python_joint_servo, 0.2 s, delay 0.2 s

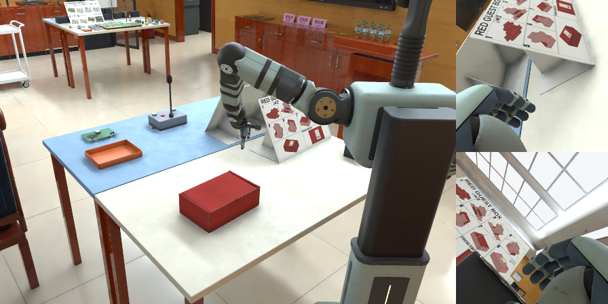R joints 40 35 81 34 -69 -42 -77, 560 -223 862, 57 65 -50, 34 38 86, 33, tips 13 17 104, 18 63 105, 3 63 105, -11 64 102. L joints 166 60 -36 117 -9 2 -79, 410 416 948, 9 -2 -100, -96 26 -10, 70, tips 13 2 104, 17 -81 105, 3 -81 105, -10 -81 103. Torso joints 797. Base. Camera -1033 495 1629, 89 -1 -45, 0 -100 2
right.servo_j([0.704, 0.603, 1.421, 0.587, -1.199, -0.738, -1.336])
right.gripper.move(0.033)
right.move_thumb(0.013, 0.017, 0.104)
right.move_index(0.018, 0.063, 0.105)
right.move_middle(0.003, 0.063, 0.105)
right.move_ring(-0.011, 0.064, 0.102)
left.servo_j([2.898, 1.056, -0.623, 2.050, -0.153, 0.031, -1.384])
left.gripper.move(0.070)
left.move_thumb(0.013, 0.002, 0.104)
left.move_index(0.017, -0.081, 0.105)
left.move_middle(0.003, -0.081, 0.105)
left.move_ring(-0.010, -0.081, 0.103)
torso.move(0.797)
base.move(0.000, 0.000, 0.000)

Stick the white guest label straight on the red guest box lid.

right.servo_j([0.717, 0.501, 1.509, 0.504, -1.087, -0.794, -1.400])
right.gripper.move(0.035)
right.move_thumb(0.013, 0.016, 0.104)
left.servo_j([2.898, 1.056, -0.625, 2.051, -0.154, 0.033, -1.385])
left.move_index(0.018, -0.080, 0.105)
